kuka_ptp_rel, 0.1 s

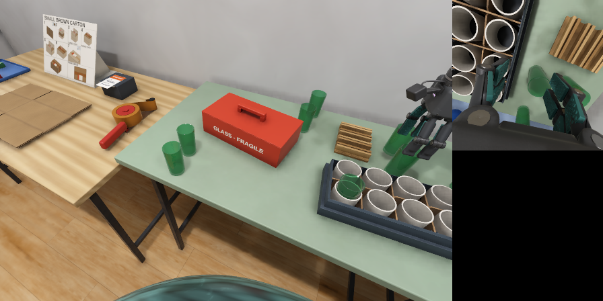R joints 131 62 63 117 -69 -91 -32, 618 -316 150, -1 0 -100, 99 -13 -1, 70. Torso joints 465. Base. Camera 129 20 497, 69 19 -70, 26 -96 0

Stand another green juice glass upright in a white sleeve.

PTP_REL {A1 -0.15, A2 0.11, A3 -0.37, A4 -1.16, A5 -0.34, A6 -0.01, A7 -1.29}
